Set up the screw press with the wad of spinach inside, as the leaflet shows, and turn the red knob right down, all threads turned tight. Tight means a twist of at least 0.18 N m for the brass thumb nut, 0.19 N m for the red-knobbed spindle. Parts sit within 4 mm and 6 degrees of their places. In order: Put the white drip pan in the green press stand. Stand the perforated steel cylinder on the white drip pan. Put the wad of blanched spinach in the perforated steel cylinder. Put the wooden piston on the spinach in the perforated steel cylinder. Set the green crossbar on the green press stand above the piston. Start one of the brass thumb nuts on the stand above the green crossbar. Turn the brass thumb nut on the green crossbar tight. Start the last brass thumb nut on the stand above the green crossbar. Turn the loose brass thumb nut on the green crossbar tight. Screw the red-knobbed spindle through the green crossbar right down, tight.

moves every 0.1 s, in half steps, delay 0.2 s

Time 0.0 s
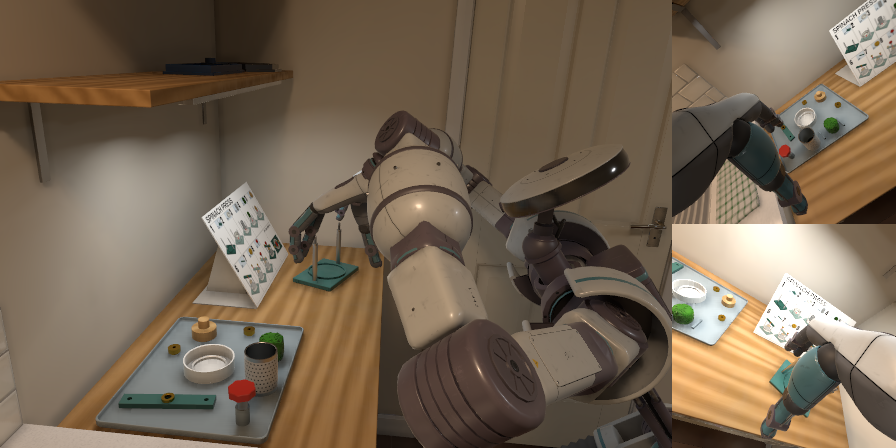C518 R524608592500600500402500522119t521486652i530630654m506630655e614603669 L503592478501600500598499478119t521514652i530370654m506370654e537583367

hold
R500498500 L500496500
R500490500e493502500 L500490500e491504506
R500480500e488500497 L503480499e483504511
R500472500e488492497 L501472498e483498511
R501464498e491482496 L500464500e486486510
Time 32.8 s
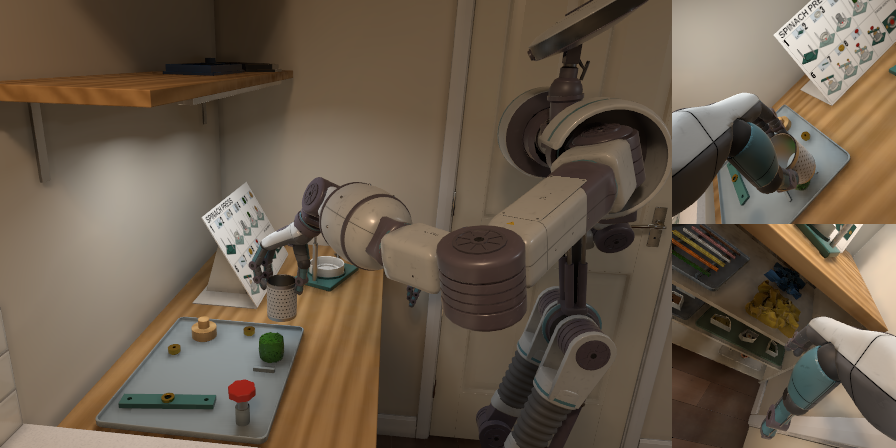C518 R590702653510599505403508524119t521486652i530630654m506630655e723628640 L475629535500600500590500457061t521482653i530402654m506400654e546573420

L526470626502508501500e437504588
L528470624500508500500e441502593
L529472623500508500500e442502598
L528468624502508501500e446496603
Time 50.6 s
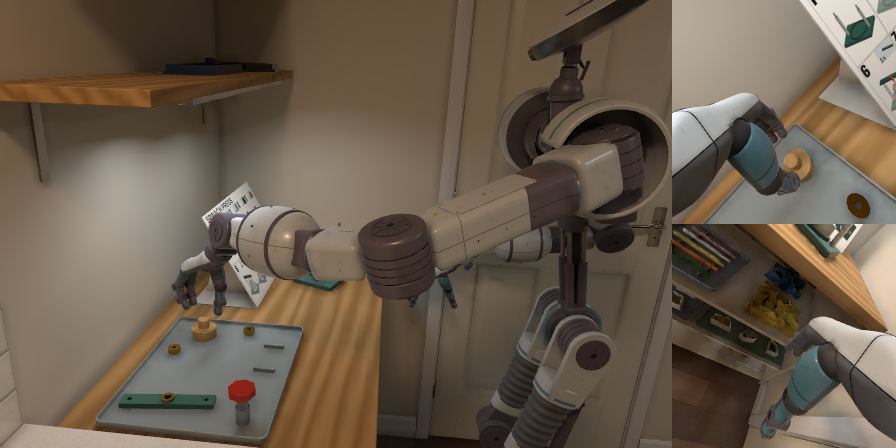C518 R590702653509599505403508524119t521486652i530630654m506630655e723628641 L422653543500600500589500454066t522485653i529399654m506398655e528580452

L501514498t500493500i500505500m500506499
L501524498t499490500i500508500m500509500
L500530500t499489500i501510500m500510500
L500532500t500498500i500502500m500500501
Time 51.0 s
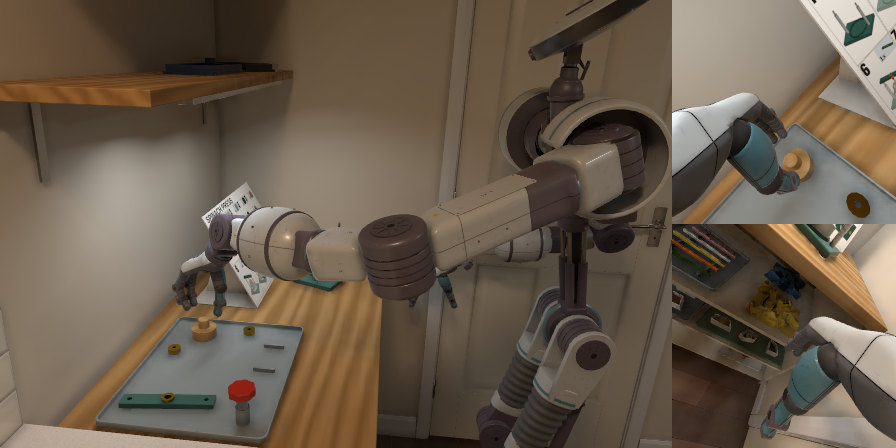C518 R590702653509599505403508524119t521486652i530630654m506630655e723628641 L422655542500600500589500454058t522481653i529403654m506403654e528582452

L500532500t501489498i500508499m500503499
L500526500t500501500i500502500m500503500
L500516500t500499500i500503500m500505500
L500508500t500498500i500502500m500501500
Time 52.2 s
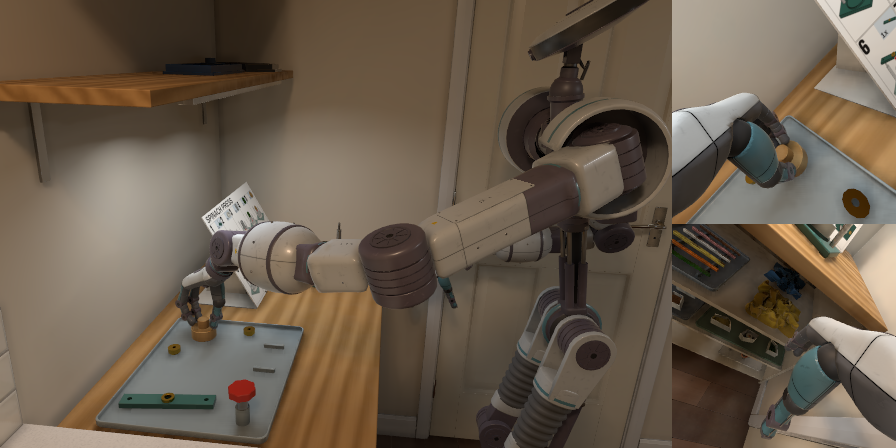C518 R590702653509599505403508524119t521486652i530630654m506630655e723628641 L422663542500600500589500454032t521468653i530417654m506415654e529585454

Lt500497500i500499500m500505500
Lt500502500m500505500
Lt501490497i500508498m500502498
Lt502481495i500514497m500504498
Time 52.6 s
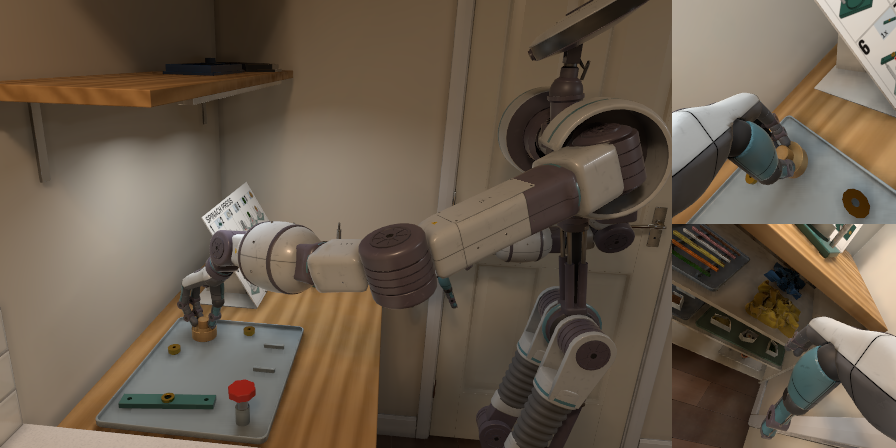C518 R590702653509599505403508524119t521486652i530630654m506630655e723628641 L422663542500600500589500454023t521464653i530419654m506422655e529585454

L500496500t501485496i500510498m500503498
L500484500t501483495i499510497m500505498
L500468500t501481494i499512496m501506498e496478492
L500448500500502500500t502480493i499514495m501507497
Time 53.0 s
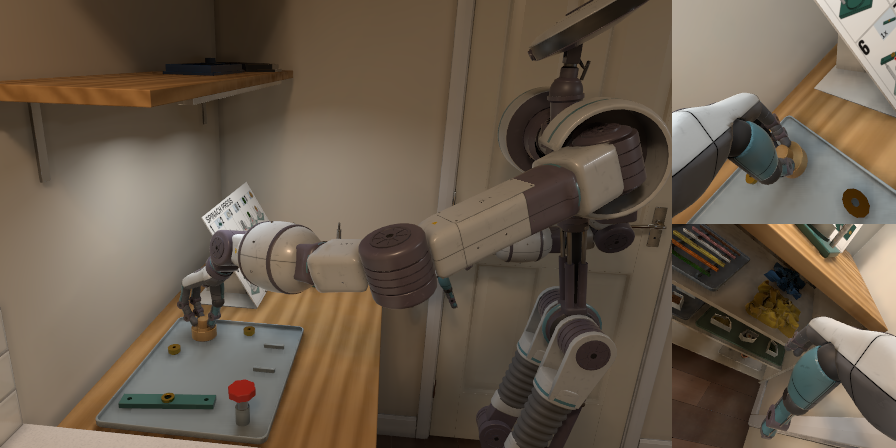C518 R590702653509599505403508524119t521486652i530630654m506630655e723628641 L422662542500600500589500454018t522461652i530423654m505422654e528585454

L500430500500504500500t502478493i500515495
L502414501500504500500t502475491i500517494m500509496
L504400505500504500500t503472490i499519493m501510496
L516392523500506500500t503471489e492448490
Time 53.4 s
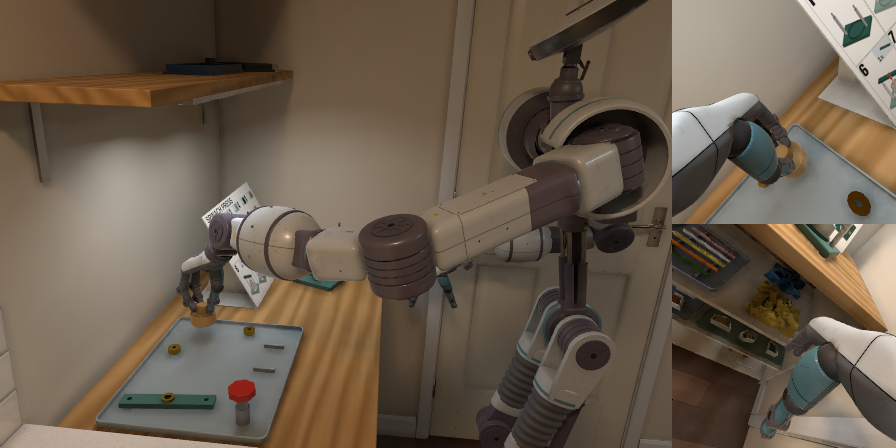C518 R590702653509599505403508524119t521486652i530630654m506630655e723628641 L422649542500600500588500452017t521461652i531423654m506422654e528578451

L533400544498508499500e491450496
L554426570498508499500i499519493e488466507
L569460587499508497500e489486517
L576478599501508498500e488496526
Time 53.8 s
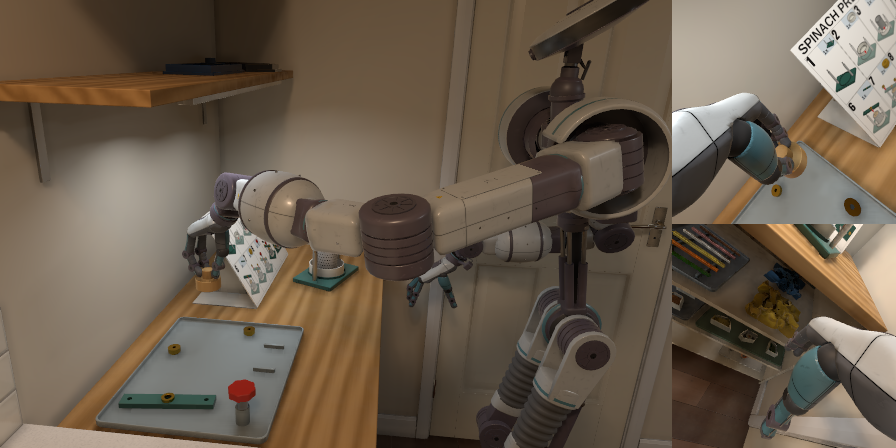C518 R590702653509599505403508524119t521486652i530630654m506630654e723628641 L429628551499600500585500447017t521460652i530424654m506422654e526569450

L575482600500508500500e486498532
L578490600500508500500e484500538
L578490600501508498500e484502542
L576484602501508498500e482500548
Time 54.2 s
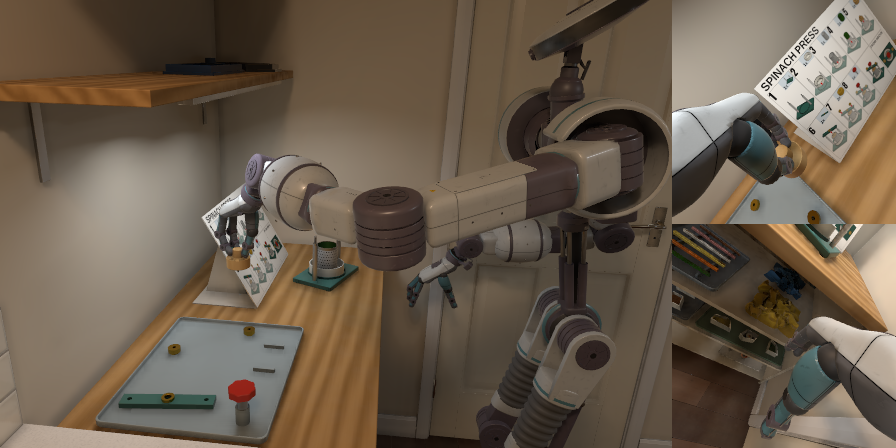C518 R590702653510599505403508524119t521486652i530630654m506630655e723628641 L445625572500600500582500443017t521460652i530424654m506422654e523569456

L578488600501508498500e482500553
L578490600500508500500t503473490e483500558
L576486599500508500500e482500563
L578488600500508500500e483500568
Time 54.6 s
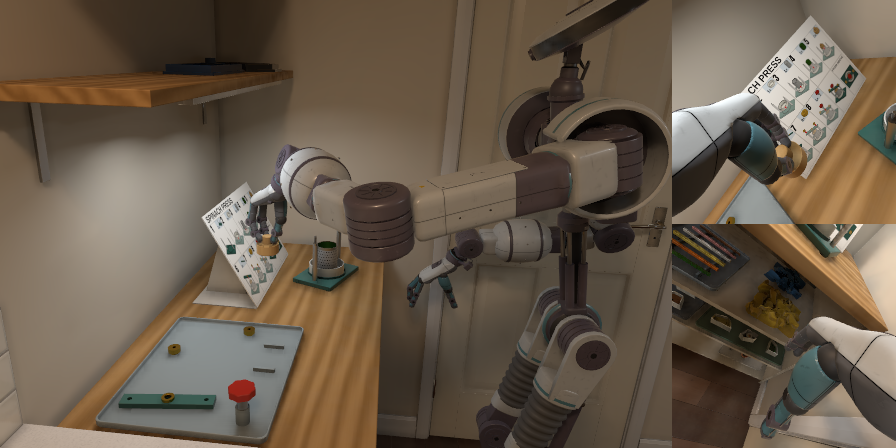C518 R590702653509599505403508524119t521486652i530630654m506630655e723628641 L461622593500600500579500438017t521460652i530424654m506422654e519569467

L578490600501508498500e484502574
L576484602500508500500e487498578
L576488599500508500500e489498582
L578490600500508500500e490500583
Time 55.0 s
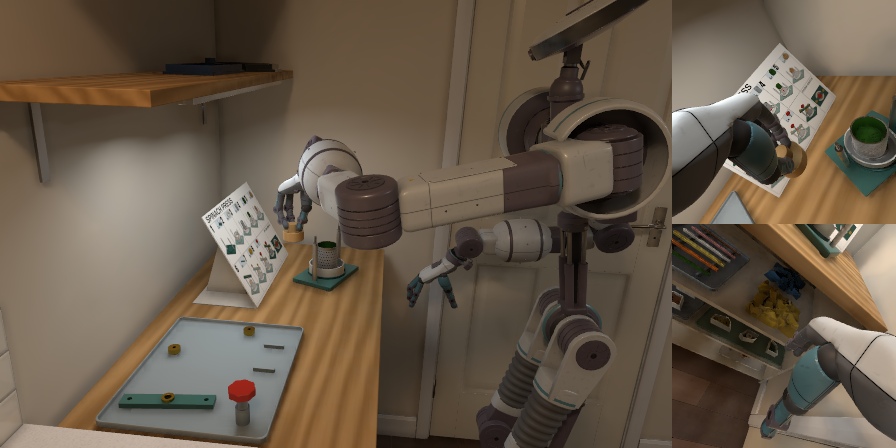C518 R590702653509599505403508524119t521486652i530630654m506630655e723628641 L478619614500600500575500434017t521460652i530424654m506422654e516569482

L576490599500508500500e494498585
L573500592500508500500e498502583
L562514580500508500500e503510572
L540542551501508498500e506526545
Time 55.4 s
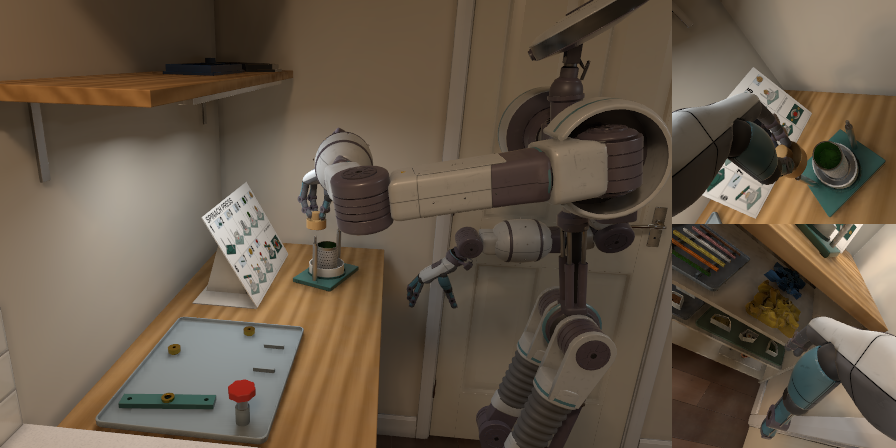C518 R590702653509599505403508524119t521486652i530630654m506630655e723628640 L494618635500600500571500430017t521460652i530424654m506422654e515569500

L516560523501506498500e508534517
L502560501502504501500
L499544497
L499524497
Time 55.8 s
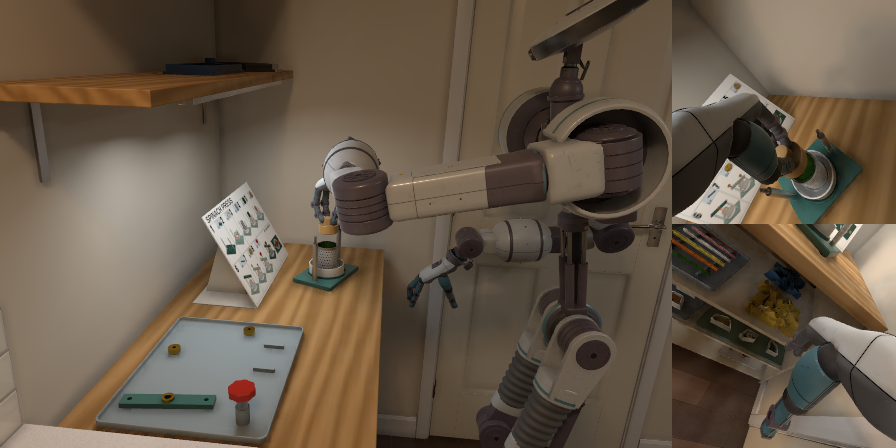C518 R590702653510599505403508524119t521486652i530630654m506630655e723628641 L499628642500600500568500426017t521460652i530424654m506422654e516575506

hold
hold
hold
L496514499503500499500
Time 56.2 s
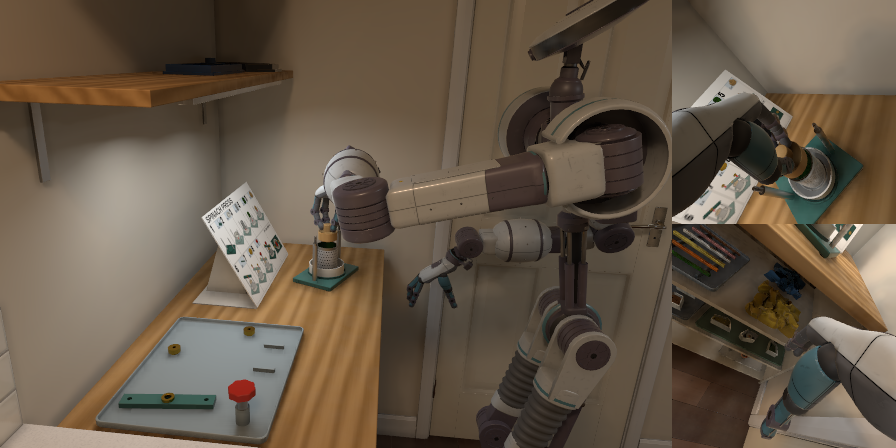C518 R590702653509599505403508524119t521486652i530630654m506630655e723628641 L499631642500600500567500426017t521460652i530424654m506422654e517577506

L494524498504500501500
L496526499504500501500
L497516501
L500514500
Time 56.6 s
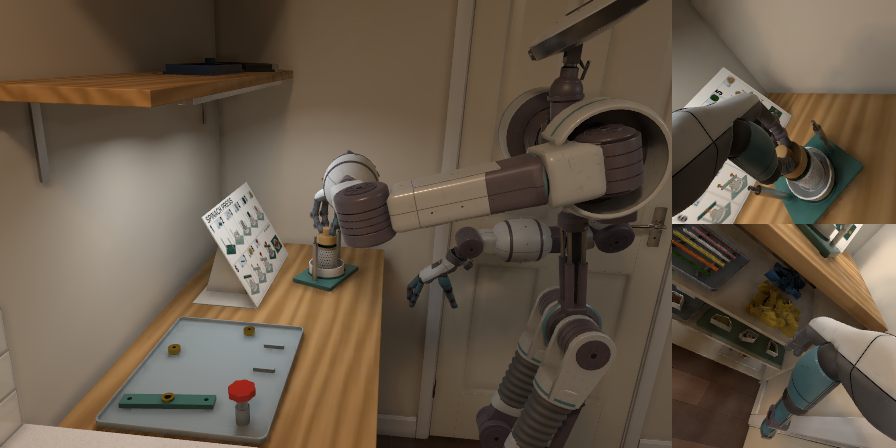C518 R590702653510599505403508524119t521486652i530630654m506630655e723628641 L498635642499600502567502426017t521460652i530424654m506422654e518580504

L500514500
L500514500
L498514499
L498514496
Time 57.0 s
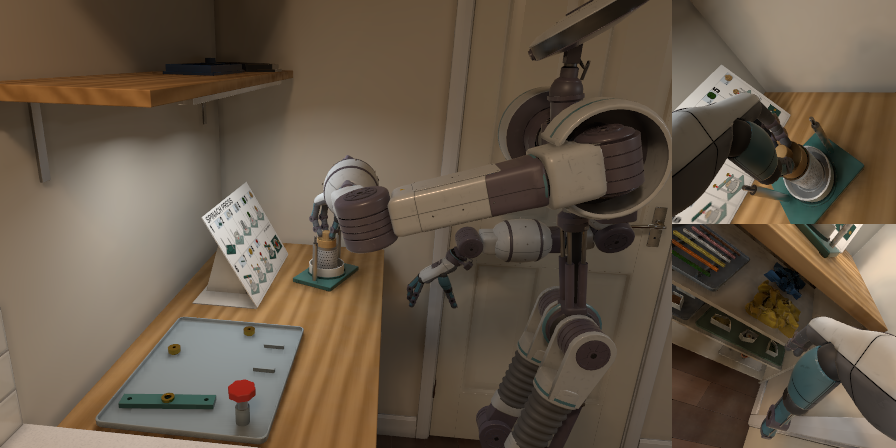C518 R590702653509599505403508524119t521486652i530630654m506630655e723628641 L498638642499600503567502426017t521460652i530424654m506422654e518582504

L500510493e500500493
L504508493e500498493
L509508497
L511510502t504473491
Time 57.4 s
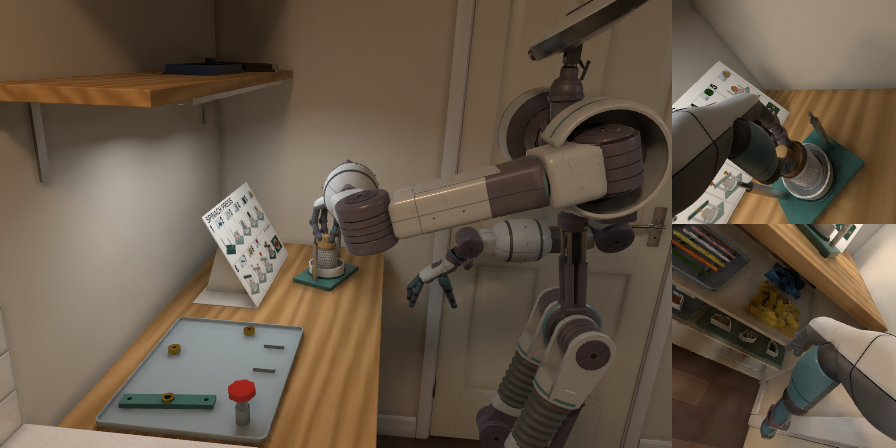C518 R590702653509599505403508524119t521486652i530630654m506630655e723628641 L498641641499600503567503426017t521460652i530424654m506422654e518582503

L506508506
L499506509
L494506508
L493506503t504474491i499518493
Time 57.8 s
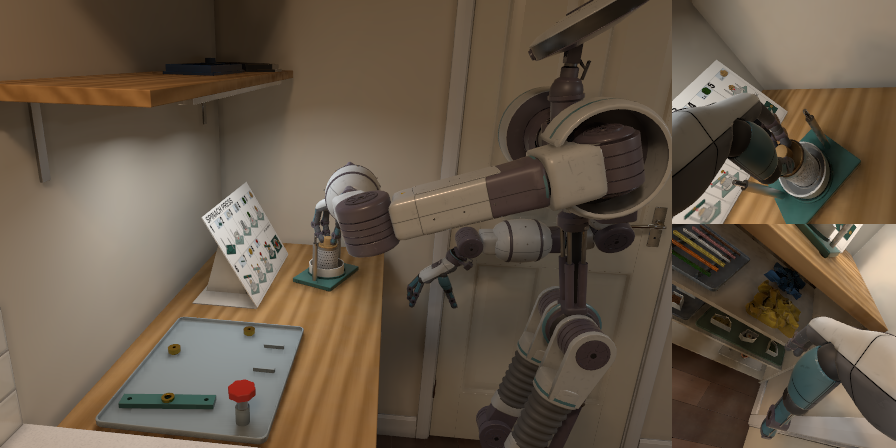C518 R590702653509599505403508524119t521486652i530630654m506630655e723628641 L499642642499600503567503426017t522460653i530424654m506422654e519584504

L493504496
L498504492t504475491m500509496
L502504494
L504506498
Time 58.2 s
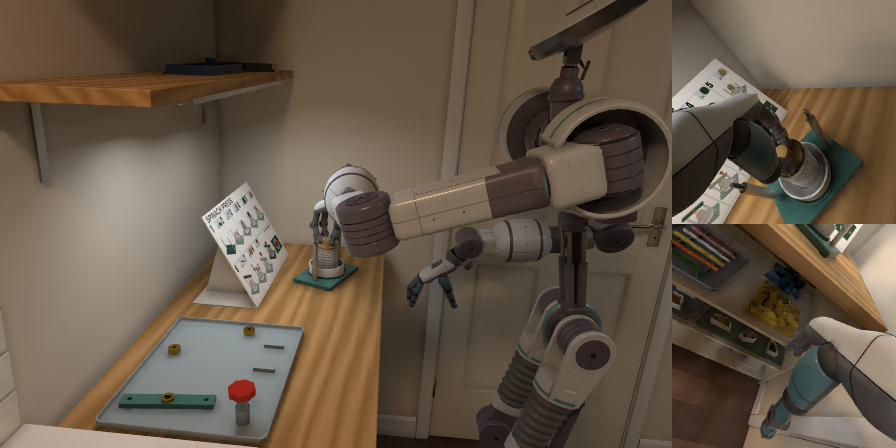C518 R590702653509599505403508524119t521486652i530630654m506630655e723628641 L498644641499600503567502426017t522460653i531424654m506423654e519584504

L502506501
hold
hold
hold
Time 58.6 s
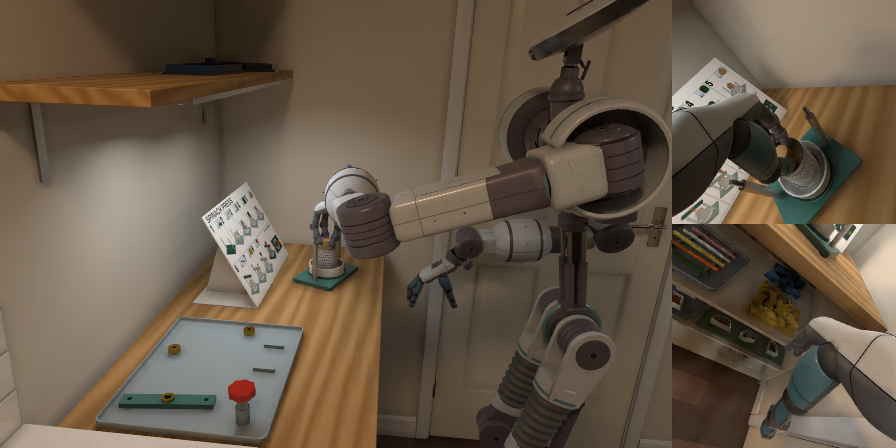C518 R590702653509599505403508524119t521486652i530630654m506630655e723628641 L499644641499600503567503426017t522460653i531424654m505423654e519585504

L502500501
L504498501
hold
L500498500
L497500501
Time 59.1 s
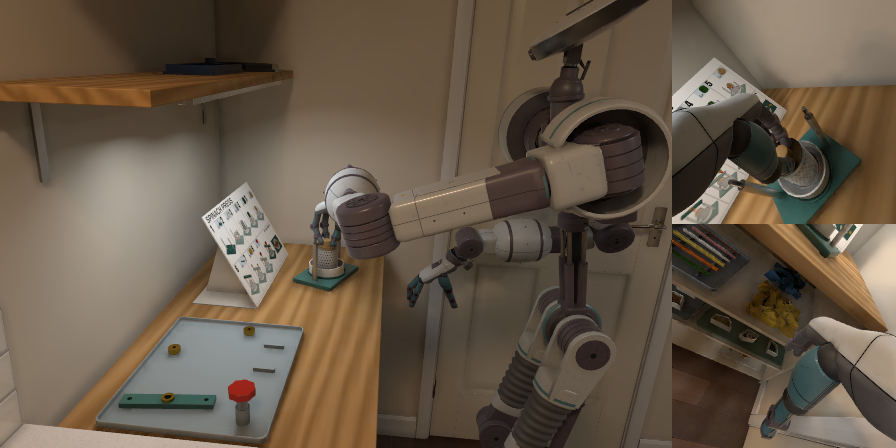C518 R590702653509599505403508524119t521486652i530630654m506630655e723628641 L499644641499600503567502426017t522460653i531424654m505423654e519585504

L497504501
hold
hold
hold
Lt501487496i499509497m501505498
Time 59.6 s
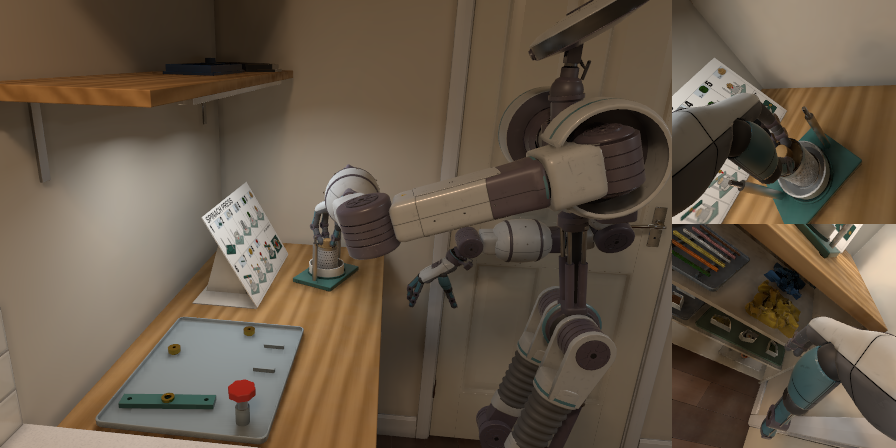C518 R590702653509599505403508524119t521486652i530630654m506630655e723628641 L499644641499600503567502426019t522462653i531423654m505422654e519585504

Lt500501500i500501500m500501500
Li500499500m500499500
L500498500
L500488500t500500499i500499500m500499500
L498474499t500501500i500499500m500499500
L496460492t500505500i500495500m500495500e491474492
L494454487t500510501i500491500m500491500e490468486
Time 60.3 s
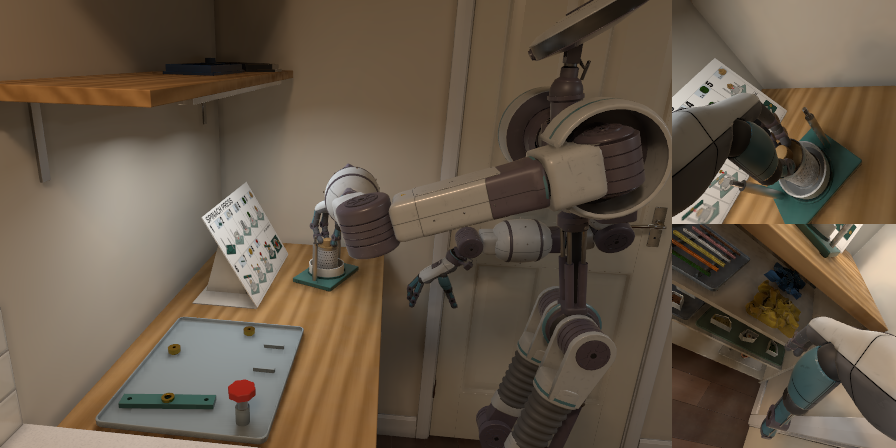C518 R590702653509599505403508524119t521486652i530630654m506630655e723628641 L499642641499600503567503426022t522463652i531421654m505421654e519584504

L493460486t500508500i499492500
L493472486
L497488491
Lm501500500
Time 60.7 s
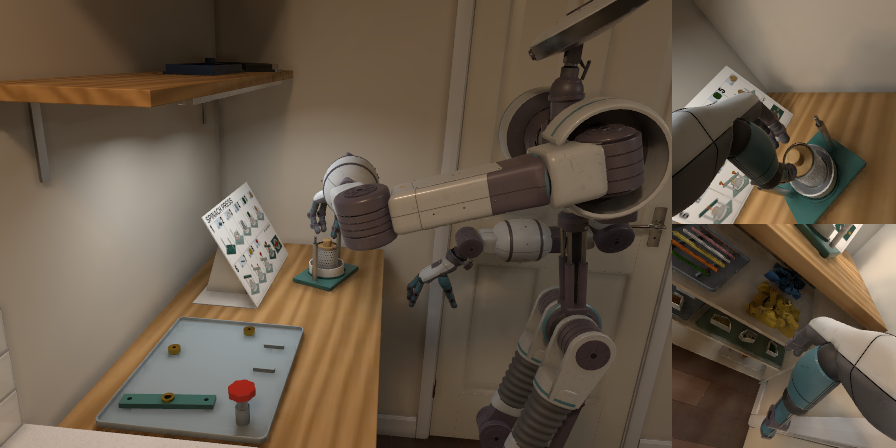C518 R590702653509599505403508524119t521486652i530630654m506630655e723628641 L498634638499600503567503426040t522472653i530412654m505412654e517579501

hold
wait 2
Lt499505502i499494502m500505498
Lt499517503i497480503m500520484
Lt499530501i494470500m501531463
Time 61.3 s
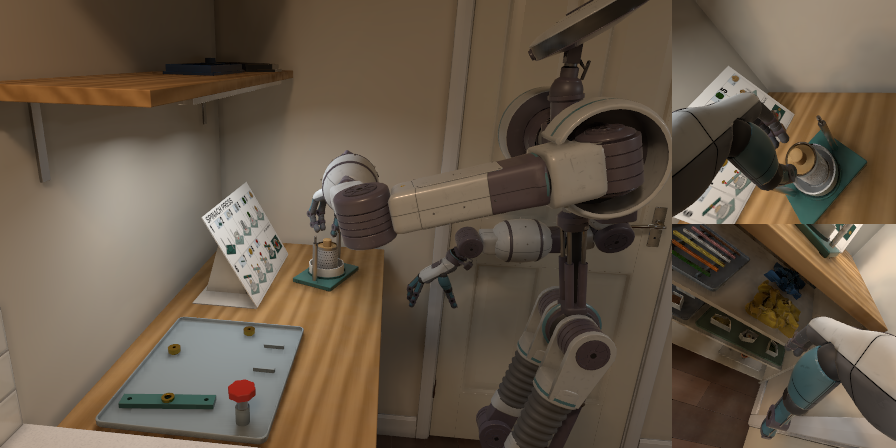C518 R590702653509599505403508524119t521486652i530630654m506630655e723628641 L497633638499600503567503426040t522472653i530412654m506412654e517578501

Lt500532498i493471497m502526453
Lt501524496i495479495m502511464
Li498489497m501502478
hold
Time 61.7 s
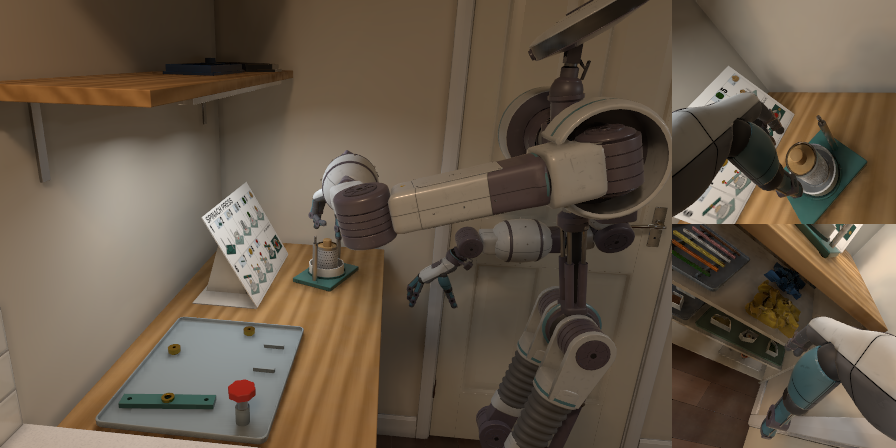C518 R590702653509599505403508524119t521486652i530630654m506630655e723628641 L497633638499600503567503426074t521506654i523378655m508445609e517578501

Lm500500495
hold
Lt500498501i500503501
L496500492500496500500t500490502i500511502
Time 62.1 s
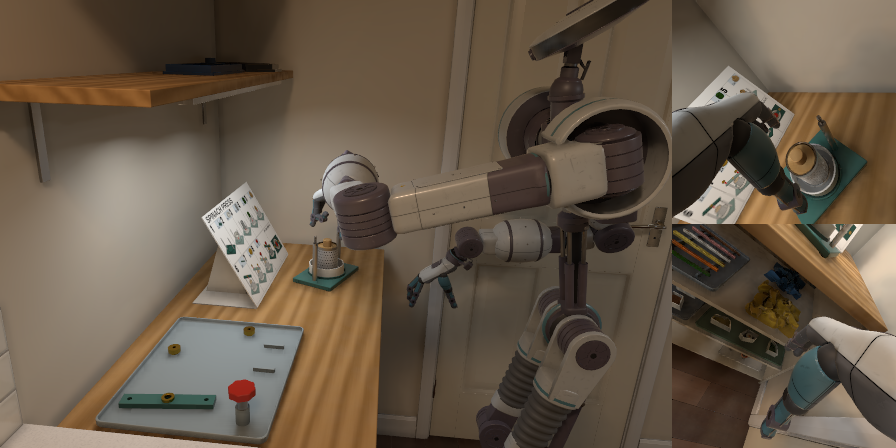C518 R590702653509599505403508524119t521486652i530630654m506630655e723628641 L497633638499600503567503426085t522513652i522370653m508445594e517578501

L489498481500490500500t500487502i500514502
L482500462500482500500t500486501i500513501
L475506444500476500500t499490500i499510500
L465512423501470498500t499491499i499510500e504506447
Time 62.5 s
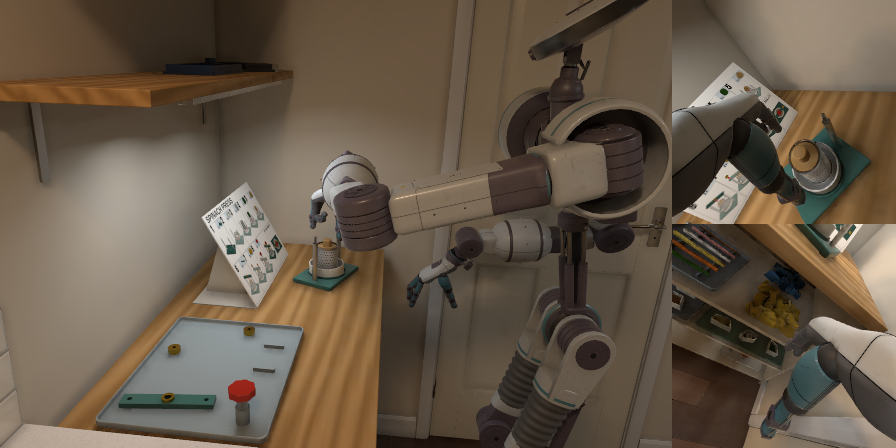C518 R590702653509599505403508524119t521486652i530630654m506630655e723628641 L495633634499600503573503431065t522500654i522385655m508445594e517579498

L455514405499464497500t500491499i500511495e505506436
L449514393499458497500t500492496i501511490e510508432
L446518387498454499500t501491490i502509485e512512431
L445516384498452499500t503489483i503508486e514510432
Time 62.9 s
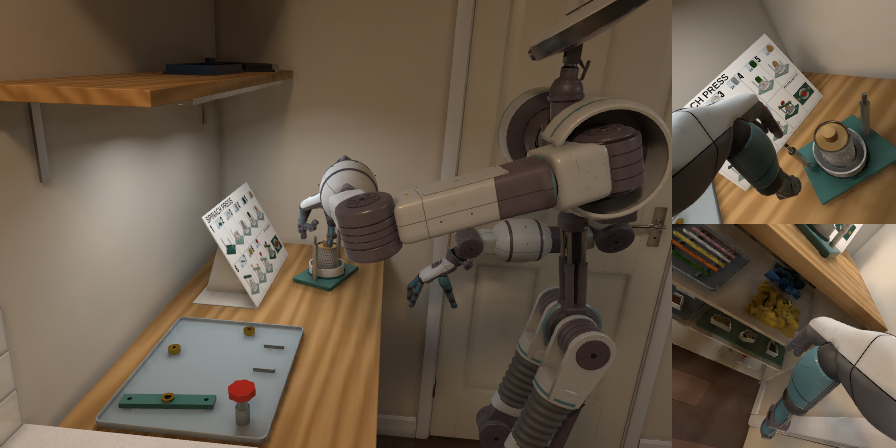C518 R590702653509599505403508524119t521486652i530630654m506630655e723628641 L486636615500600503588501452045t521488652i522401649m508445593e519581484

L445520381498450499500t502493486i501503492e517510435
L443520380498450499500t501496490i501503496e517508439
L443518380498452499500t500499498i500499500m500500499e519506443
L445520381498452499500t500495500i500504500m500500497e518508447
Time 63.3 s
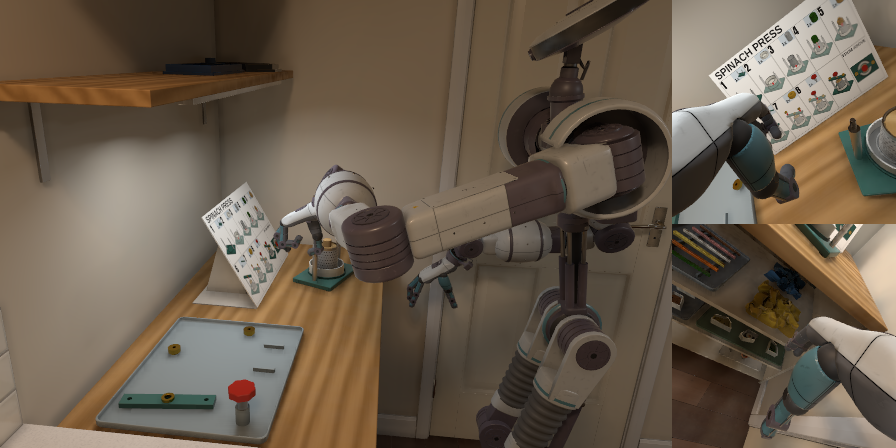C518 R590702653509599505403508524119t521486652i530630654m506630655e723628641 L475639590500600503599501486030t524477635i524408636m508445593e522583470

L444516383498452499500t500500499i500501500m500501500e517504453
L445520381498452499500t500499500e516506458
L443518380498450499500t500500498m500500501e516506462
L443516380498450499500t500499499e515504467
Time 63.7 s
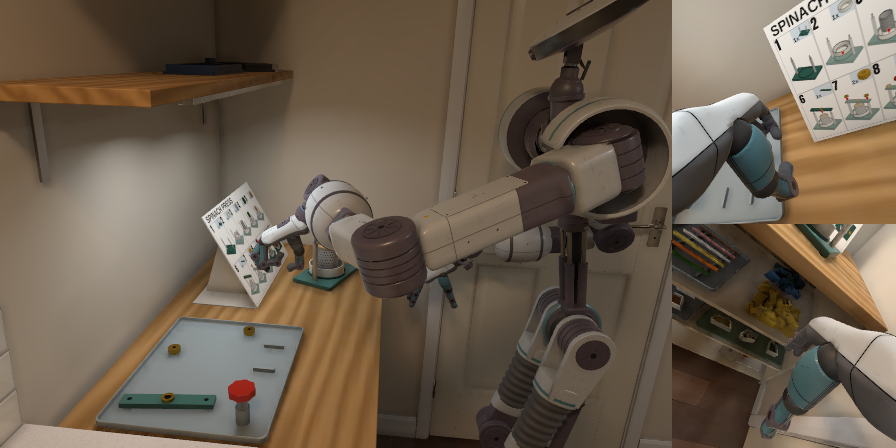C518 R590702653509599505403508524119t521486652i530630654m506630655e723628641 L463644565500600503598499521027t524475634i525410636m508446593e526585459

L442518382497452498500e514502471
L444520383497452498500e512502474
L444520383497452501500e510504478
L443518380497452501500e509504482
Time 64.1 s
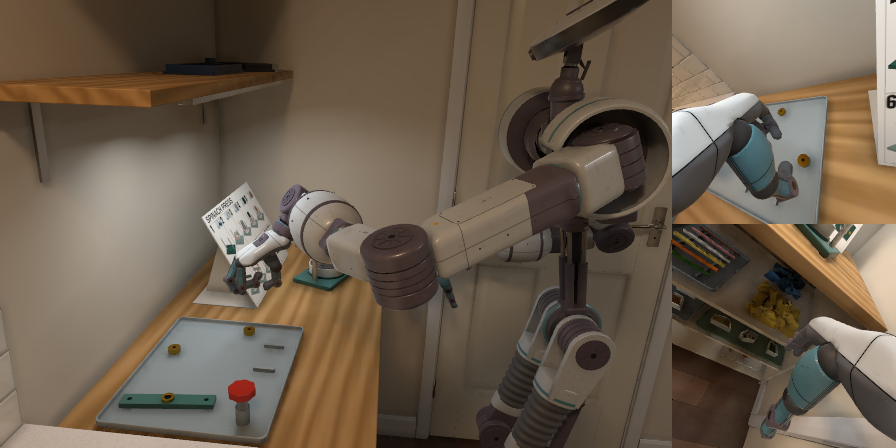C518 R590702653509599505403508524119t521486652i530630654m506630655e723628641 L451647540501600502584498554026t524474633i525409636m508446593e530585452

L442516382498452499500e507502490
L442514382498452499500e503500495
L445520381497452501500e500502500
L444520383497452501500e497500505
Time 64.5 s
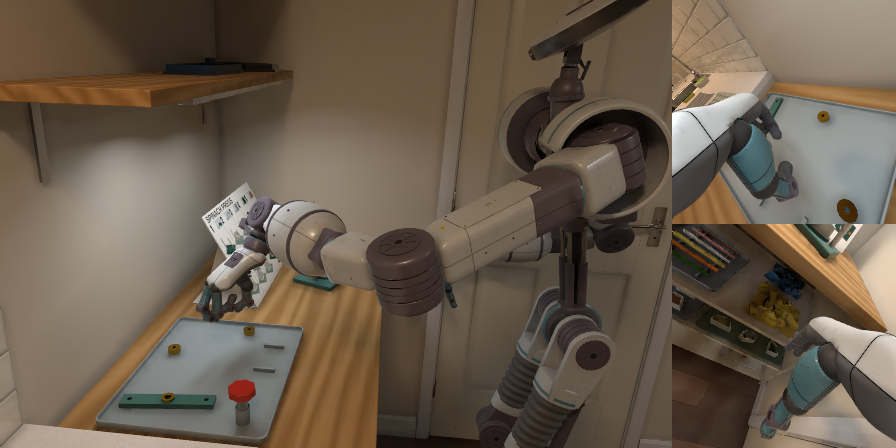C518 R590702653509599505403508524119t521486652i530630654m506630655e723628641 L439651514501600502560498580026t524474633i525409636m508446593e531586449

L444518383497452501500e493498514
L444516386499452502500e490498522
L446516390499454502500e484496530
L456524411497458501500
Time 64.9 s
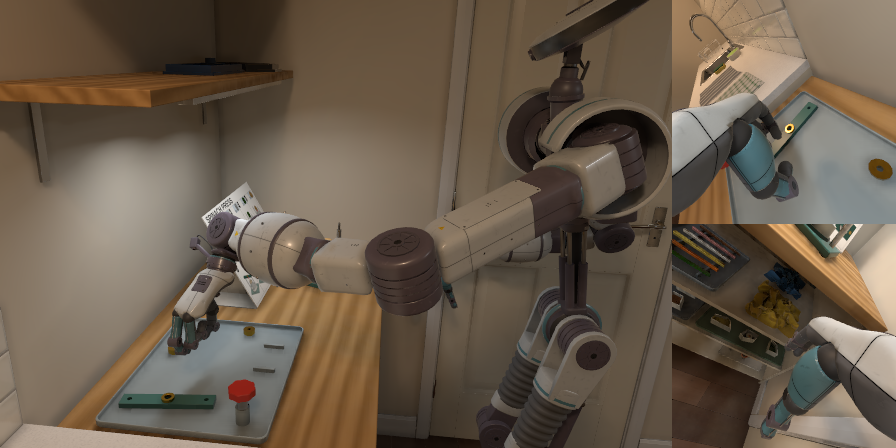C518 R590702653509599505403508524119t521486652i530630654m506630655e723628641 L427655489501600501528499596027t524474633i525409636m508446593e530586451

L469538438497462501500
L482546469497472501500
L492546490499484502500
L499532502499492502500
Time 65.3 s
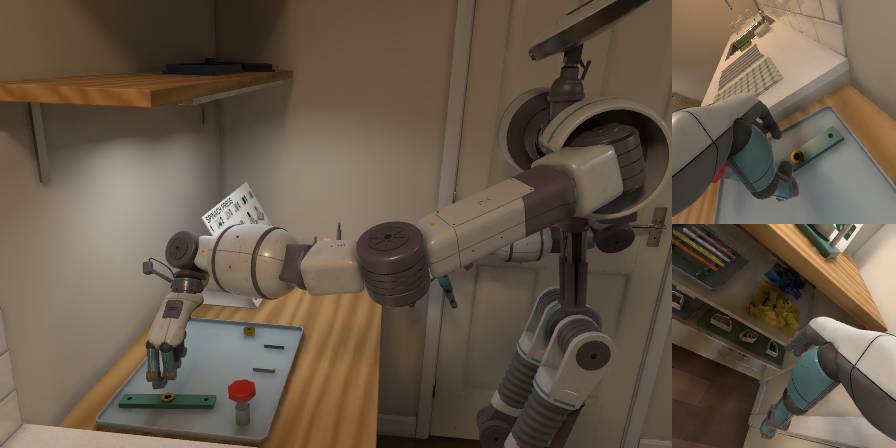C518 R590702653510599505403508524119t521486652i530630654m506630655e723628640 L421662475501600501501499600027t524474633i525409636m508446593e527587461

L501516503
hold
hold
hold
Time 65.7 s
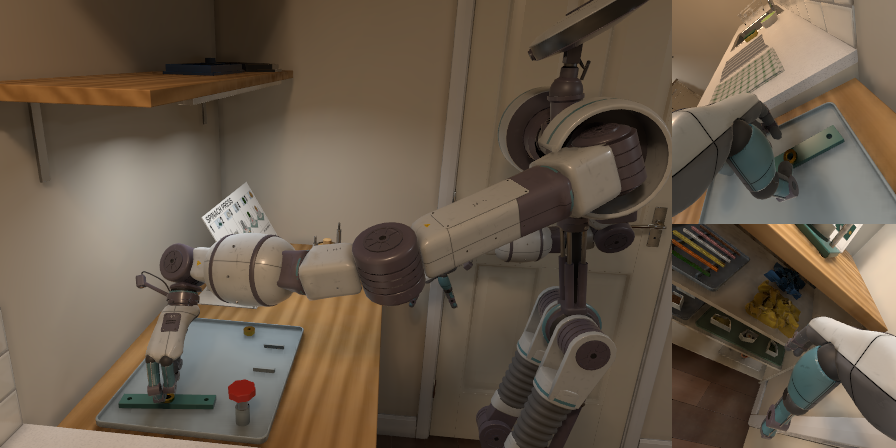C518 R590702653509599505403508524119t521486652i530630654m506630655e723628641 L420666475500600501497499600027t524474633i525409636m508446593e526589464

hold
L499508502499500497500
L499520502499500494500
L498532503
